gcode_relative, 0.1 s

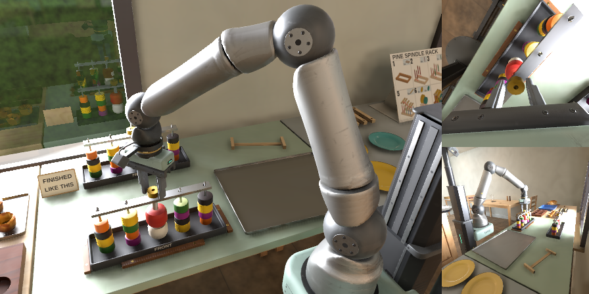R 376 -323 165, 0 0 -100, 68 -73 0, 39. Base. Camera 467 358 718, -31 -79 -53, -93 36 1

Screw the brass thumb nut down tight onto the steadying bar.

G91 G1 X0.0 Y0.0 Z0.0 A0.1 B0.2 C11.8 S39.3
